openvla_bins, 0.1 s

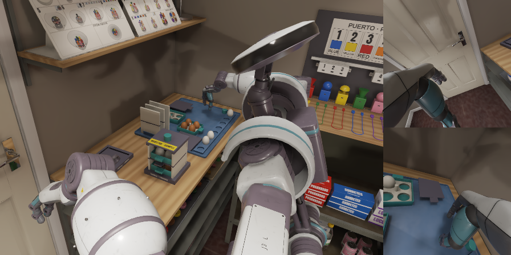R 106 -149 1906, -5 86 51, -41 -48 77, 32, tips 22 21 153, 21 94 155, 9 54 93. L -337 253 769, -6 86 51, 96 20 -22, 119, tips 22 14 152, 30 -130 154, 6 -130 154. Base. Camera 931, 5 -86 -51

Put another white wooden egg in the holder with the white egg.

145 127 131 128 128 128 69 128 128 128 128 128 128 128 128 128 128 128 128 128 128 128 255 128 128 128 128 128 128 128 128 128 128 128 128
